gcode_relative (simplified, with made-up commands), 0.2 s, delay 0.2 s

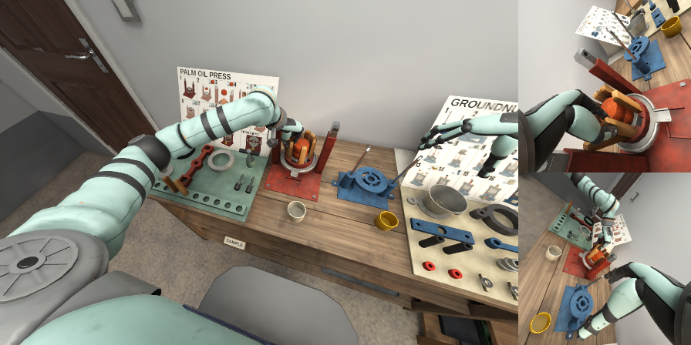R 466 -254 293, -1 0 -100, 50 87 0, 81, tips 13 -10 103, 18 89 104, 3 90 105. L 569 69 151, 11 3 -99, -63 77 -5, 2, tips 13 -28 104, 14 -48 106, 5 -38 53. Base. Head 18 46. Camera 151 24 569, 54 21 -82, 30 -95 -5

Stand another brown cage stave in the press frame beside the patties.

T2 G91 G1 X-0.4 Y-0.1 Z0.1 A0.0 B0.0 C0.0 S5.0
T2 M100 (thumb) -1.0 2.6 0.2
T2 M100 (index) -0.4 -3.5 0.0
